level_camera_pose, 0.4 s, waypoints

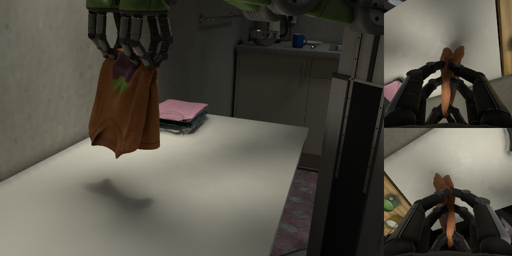R -180 113 834, 0 100 0, 71 0 70, 1, tips 20 -2 146, 18 14 147, -18 14 147, -18 -4 146. L -92 114 746, 0 100 1, -71 1 -70, 2, tips 16 6 146, 18 -13 146, -18 -12 146, -18 6 146. Base. Camera 426, 1 33 94, 100 -2 0
R455528459500600500571500570001t500500500i500500500m500500500r500500500 L477529437500600501429501430002t500500500i500500500m500500500r500500500 B500500500

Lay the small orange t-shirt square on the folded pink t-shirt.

R455528460500600499571501570000t499530479i500457471m500456470r500539470 L477528438500600501429500430000t502471480i500541472m500542471r500460469 B423429500
